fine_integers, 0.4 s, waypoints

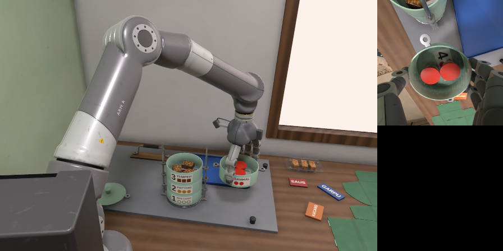R 492 -439 192, 0 -1 -100, 80 -60 1, 125, tips 0 -75 176, 30 67 179, 0 73 178, -30 67 179. Base. Camera -344 -183 777, 89 -9 -45, -9 -100 1
49191,-43884,19248,27997,14069,20,12517,0,-7531,17649,3034,6729,17895,0,7316,17789,-3034,6708,17889,0,0,0

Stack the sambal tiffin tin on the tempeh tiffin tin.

48779,-36671,31649,28071,14107,-48,11034,0,-5467,17842,3034,5850,17956,0,5774,17916,-3034,5803,17949,-2,0,-2
